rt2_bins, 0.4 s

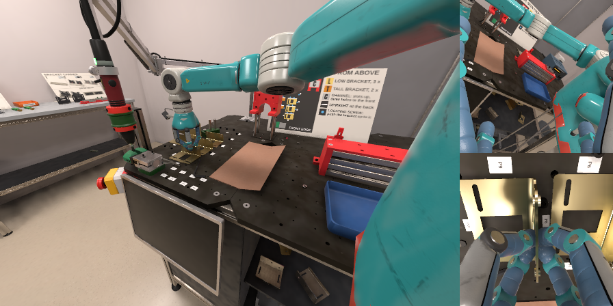R 586 -322 883, -1 -5 -100, -49 -87 5, 0, tips 0 -6 121, 7 0 121, 0 6 122, -7 0 122. L 384 177 1174, 0 -100 1, 0 1 100, 126, tips 0 73 123, 73 0 123, 0 -73 123, -73 0 123. Base. Head -46 28. Camera 140 -66 1116, 62 -64 -46, -72 -70 0

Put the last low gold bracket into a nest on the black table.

0 129 127 125 128 129 128 250 129 106 144 159 128 158 129 160 165 94 128 165 128 128 128 128 128 128 0 128 128 128 128 128 128 128 128 128 128 128 128 128 128 128 128 128
